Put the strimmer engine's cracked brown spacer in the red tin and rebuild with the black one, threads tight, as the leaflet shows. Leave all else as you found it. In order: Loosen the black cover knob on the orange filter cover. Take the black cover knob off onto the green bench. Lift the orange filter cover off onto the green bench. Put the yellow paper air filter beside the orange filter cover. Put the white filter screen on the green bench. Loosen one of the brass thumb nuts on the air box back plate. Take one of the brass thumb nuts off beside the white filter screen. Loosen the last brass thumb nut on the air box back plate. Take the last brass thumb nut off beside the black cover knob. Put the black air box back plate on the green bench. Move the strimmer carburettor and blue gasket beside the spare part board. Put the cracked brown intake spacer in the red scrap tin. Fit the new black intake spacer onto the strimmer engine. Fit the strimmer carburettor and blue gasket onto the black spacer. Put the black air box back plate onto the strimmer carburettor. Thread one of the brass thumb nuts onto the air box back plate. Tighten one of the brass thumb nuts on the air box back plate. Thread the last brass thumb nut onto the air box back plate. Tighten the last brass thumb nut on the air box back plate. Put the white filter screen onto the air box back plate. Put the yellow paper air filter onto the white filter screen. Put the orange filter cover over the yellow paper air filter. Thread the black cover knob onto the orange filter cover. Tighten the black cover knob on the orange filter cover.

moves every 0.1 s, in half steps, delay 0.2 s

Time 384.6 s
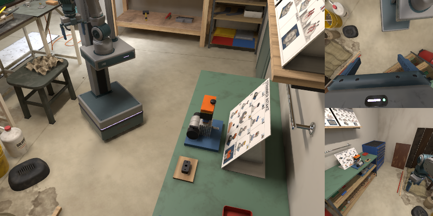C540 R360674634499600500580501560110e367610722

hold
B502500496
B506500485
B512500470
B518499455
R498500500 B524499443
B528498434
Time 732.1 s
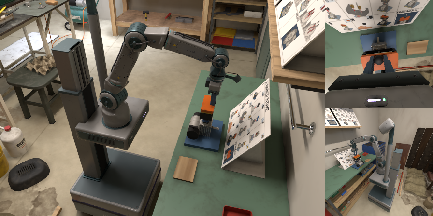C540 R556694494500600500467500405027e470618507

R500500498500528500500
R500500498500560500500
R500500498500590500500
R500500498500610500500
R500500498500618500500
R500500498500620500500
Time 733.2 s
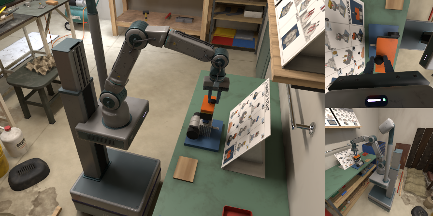C540 R556694494500600500406500533026e471617513

R498500498500618500500
R498500498500618502500
R498500498500620502500
R498500498500620502500
R498498498502618500500
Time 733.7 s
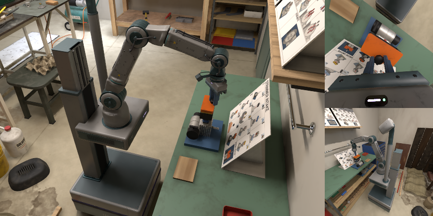C540 R556694494500600500486500599026e472617516

R498498498502618500500
R498498498502620500500
R498498498502620500500
R498498498502618500500
R498498498502618500500e508504520
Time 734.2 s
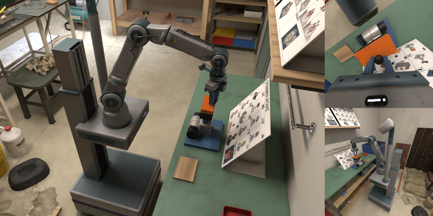C540 R556694494500600500575500566026e473617518

R498498498500620500500
R500498498500620502500
R500498498500618502500
R500498498500618502500
R500498498500620502500
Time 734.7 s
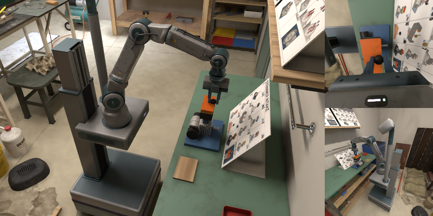C540 R556694494501600500589500454026e474618524

R500498498502620502500
R500498498502618502500
R500498498502606502500
R500498498502592502500
R500498496502558500500
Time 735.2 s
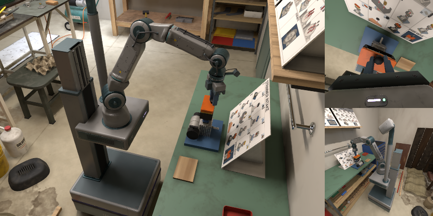C540 R556694494501600500512500401026e475619528

R500498496500524500500
hold
hold
R500500500500500500500
hold
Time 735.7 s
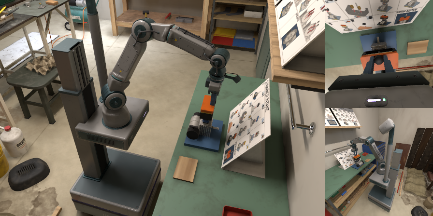C540 R556694494500600500467500406026e476620530

hold
hold
R500500500500500500500
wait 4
R500500500500500500510
R500500500500500500508
hold
hold
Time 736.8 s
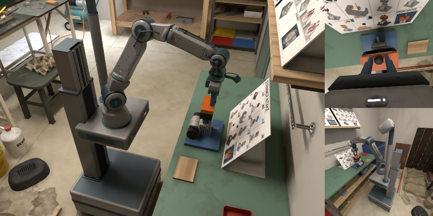C540 R556694494500600500466500406036e476620530

R500500498500482500500
R500498498500450500500
R500498498500420500500
R498500498500398500500
R498500498500386498500
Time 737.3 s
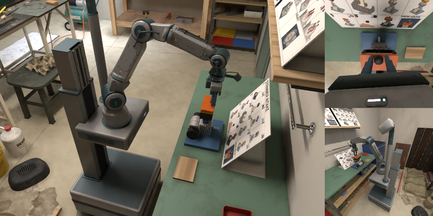C540 R556694494500600500499500400034e476619528

R500500500502382498500
R500500500500382500500
R500502500500380500500
R500500500500380500500
R500498500500382498500
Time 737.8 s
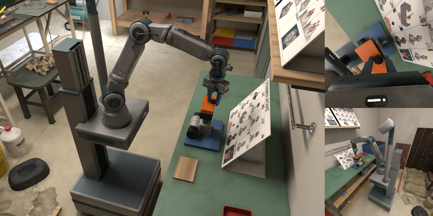C540 R556694494500600500581500441034e474618524

R500498500500382498500
R500500500500382500500
R500500500500382500500
R500500500500380500500
R498500500500380498500
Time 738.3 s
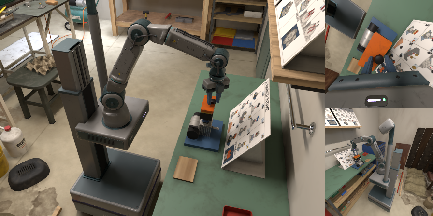C540 R556694494500600500589500545034e473618520

R500500500500382500500
R500500500500382500500
R500500500500382500500
R500500500500382498500
R500500500500380498500
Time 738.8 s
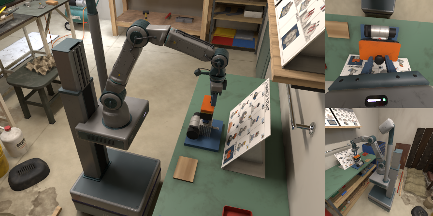C540 R556694494500600500501500600034e472617516

R500500500500380500500
R500500500500382500500
R500500500500382500500
R500500500500382498500
R500500500500382498500
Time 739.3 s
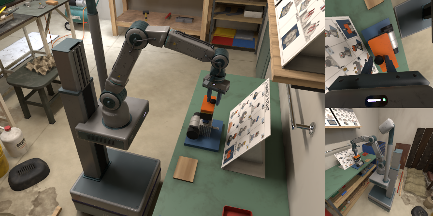C540 R556694494500600501412500547034e471617512

R500500500500382498500
R500500500500380500500
R500500500498380500500
R500500500500388498500
R500498500500402498500
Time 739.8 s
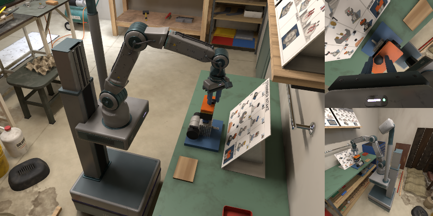C540 R556694494500600500417500444034e471618509

R500498498500428500500
R500500500500464500500
R500500500500490500500
hold
R500500500
